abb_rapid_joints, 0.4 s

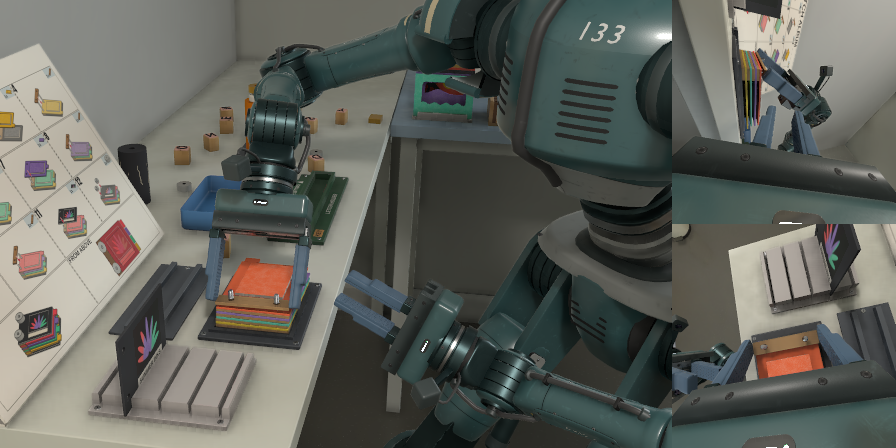R joints 54 54 -67 122 -119 61 13, 439 -115 53, 35 45 -82, 79 -61 1, 89. L joints 23 31 -87 106 67 44 39, 334 -65 55, 58 -73 35, -31 20 93, 24. Torso joints 342. Base. Camera 753 637 517, -45 -79 -42, -87 48 2
T_ROB_R: MoveAbsJ [53.8,53.7,-67.2,122.3,-119.0,60.6,12.9], vmax, fine, tool0;
T_ROB_R: g_MoveTo 88.9;
T_ROB_L: MoveAbsJ [23.3,31.1,-86.8,106.1,67.3,43.9,39.2], vmax, fine, tool0;
T_ROB_L: g_MoveTo 23.6;
Set_torso [342.5];
Set_base [0.0,0.0,0.0];

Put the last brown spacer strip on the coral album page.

T_ROB_R: MoveAbsJ [54.0,53.5,-67.3,122.2,-119.2,61.2,13.0], vmax, fine, tool0;
T_ROB_R: g_MoveTo 103.9;
Set_base [-0.1,0.0,0.0];
